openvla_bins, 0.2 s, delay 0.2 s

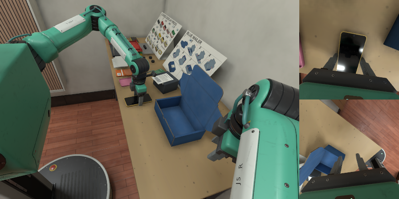R 182 136 402, -12 61 78, -48 65 -59, 44. L -65 -3 821, -9 73 68, 37 65 -66, 72. Base. Camera 573, 8 -73 -68

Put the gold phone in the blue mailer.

128 128 128 128 128 128 101 132 104 105 128 128 128 143 128 128 128
